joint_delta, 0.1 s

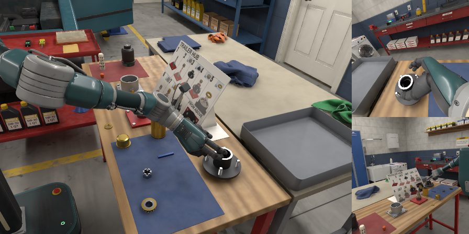R joints 82 63 -113 75 -159 55 -7, 653 -553 109, 78 -12 -61, -15 -99 -1, 74, tips 15 2 124, 24 91 125, 6 91 125, -10 40 66, -21 39 60. Torso joints 710. Base. Camera 237 -1024 633, 41 71 -57, 88 -47 4

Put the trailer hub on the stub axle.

R496492501484503493499499t500500500i500500500m500500500r500500500l500500500 B500500500
